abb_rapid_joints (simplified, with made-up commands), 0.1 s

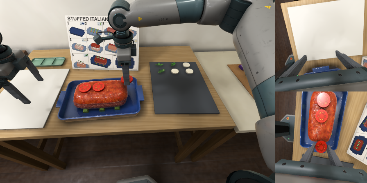R joints 102 20 -98 102 -80 84 -5, 566 -27 136, 0 -1 -100, 100 -8 0, 52. L joints 104 59 -107 100 -84 84 -55, 595 402 97, 0 0 -100, 100 -8 0, 128. Torso joints 686. Base. Head -9 49. Camera 133 -10 548, 64 -10 -76, -15 -99 0
T_ROB_R: MoveAbsJ [102.4,19.6,-97.9,101.9,-79.6,84.4,-4.7], v10, fine, tool0;
T_ROB_R: g_MoveTo 51.8;
T_ROB_L: MoveAbsJ [103.7,59.0,-106.7,100.1,-83.9,83.9,-54.9], v10, fine, tool0;
T_ROB_L: g_MoveTo 127.7;
Set_torso [686.4];
Set_base [0.0,0.0,0.0];
Set_head [-8.6,49.5];

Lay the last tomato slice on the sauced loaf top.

T_ROB_R: MoveAbsJ [101.7,12.2,-97.9,98.3,-79.7,83.2,-1.1], v300, fine, tool0;
T_ROB_R: g_MoveTo 51.2;
T_ROB_L: MoveAbsJ [103.7,59.0,-106.7,100.1,-83.8,84.0,-54.9], v10, fine, tool0;
